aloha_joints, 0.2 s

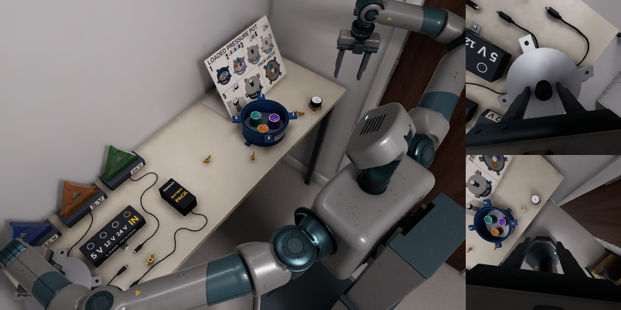R joints 145 69 -118 120 -63 102 98, 426 -403 327, 0 0 -100, -76 -65 0, 68. L joints 98 74 -113 60 -80 77 -146, 526 767 42, 0 0 -100, -77 64 0, 68. Torso joints 700. Base. Camera -99 546 1189, 47 -37 -80, -63 -78 -1
[1.706, 1.298, -1.981, 1.042, -1.392, 1.347, -2.549, 0.53, 2.533, 1.208, -2.064, 2.091, -1.093, 1.776, 1.715, 0.53, 0.700, 0.000, 0.000, 0.000]

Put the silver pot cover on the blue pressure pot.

[1.705, 1.296, -1.980, 1.038, -1.390, 1.348, -2.551, 0.22, 2.533, 1.208, -2.064, 2.091, -1.093, 1.775, 1.715, 0.53, 0.700, 0.000, 0.000, 0.000]
